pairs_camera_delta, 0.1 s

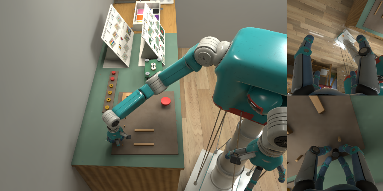R -145 246 1285, 5 62 78, -96 25 -13, 29, tips 0 -21 123, 21 0 123, 0 21 123, -21 0 123. L 313 204 662, 6 63 77, -87 -34 35, 126, tips 0 73 123, 73 0 123, 0 -73 123, -73 0 123. Base. Camera 1165, -6 -63 -77

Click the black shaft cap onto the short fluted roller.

R: position x=+1 y=+2 z=-1 grip=+1 thumb thumb_x=+0 thumb_y=+0 thumb_z=+0 index index_x=+0 index_y=+0 index_z=+0 middle middle_x=+0 middle_y=+1 middle_z=+0 ring ring_x=-1 ring_y=+0 ring_z=+0 | L: position x=+0 y=+0 z=+0 | base forward=+0 left=+0 turn_left=+0.0
